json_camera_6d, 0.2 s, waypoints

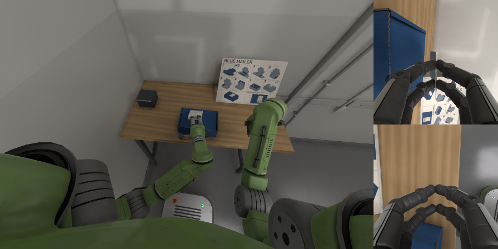R 338 26 641, 27 27 93, -6 96 -26, 0, tips 18 -7 146, 18 6 146, -18 7 146, -18 -7 146. L 44 -28 675, -7 -64 76, -2 -76 -65, 0, tips 19 6 147, 18 -5 147, -18 -5 146, -18 7 146. Base. Head 8 56. Camera 1576, 0 -56 -83
{"right": {"position": [0.338, 0.026, 0.641], "rotation": [0.962, -0.018, -0.274, -0.056, 0.964, -0.261], "gripper": 0.000, "thumb": [0.018, -0.007, 0.146], "index": [0.018, 0.006, 0.146], "middle": [-0.018, 0.007, 0.146], "ring": [-0.018, -0.007, 0.146]}, "left": {"position": [0.044, -0.028, 0.675], "rotation": [-0.998, 0.059, -0.037, -0.021, -0.764, -0.645], "gripper": 0.000, "thumb": [0.019, 0.006, 0.147], "index": [0.018, -0.005, 0.147], "middle": [-0.018, -0.005, 0.146], "ring": [-0.018, 0.007, 0.146]}, "base": [0.000, 0.000, 0.000], "head": [0.141, 0.976]}

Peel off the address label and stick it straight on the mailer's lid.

{"right": {"position": [0.321, -0.028, 0.666], "rotation": [0.976, 0.009, -0.217, -0.077, 0.949, -0.307], "gripper": 0.000, "thumb": [0.018, -0.005, 0.145], "index": [0.018, 0.002, 0.144], "middle": [-0.018, 0.003, 0.145], "ring": [-0.018, -0.003, 0.145]}, "left": {"position": [0.054, -0.031, 0.678], "rotation": [-0.998, 0.058, -0.038, -0.020, -0.763, -0.646], "gripper": 0.000, "thumb": [0.019, -0.006, 0.141], "index": [0.017, 0.011, 0.138], "middle": [-0.019, 0.011, 0.138], "ring": [-0.019, -0.008, 0.139]}, "base": [0.000, 0.000, 0.000], "head": [0.140, 0.977]}
